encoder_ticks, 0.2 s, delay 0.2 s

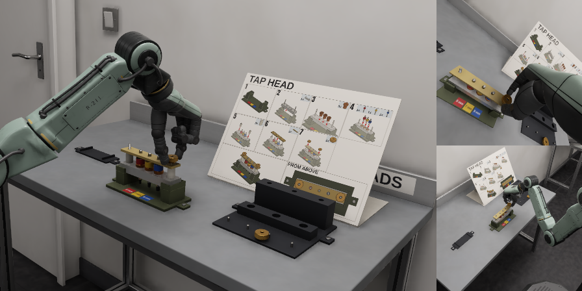R joints 16 12 118 14 -94 -17, 591 -81 116, 0 1 -100, 99 11 0, 14, tips 18 34 149, 21 80 150, 8 54 84, -14 49 75. Torso joints 676. Camera -70 -858 453, 69 66 -29, 71 -71 6
2236,2180,3386,2207,975,1849,14,18,34,149,21,80,150,8,54,84,-14,49,75,676

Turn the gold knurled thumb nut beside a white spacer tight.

2235,2180,3386,2207,975,1850,4,-1,42,148,38,73,150,8,54,83,-14,49,75,676
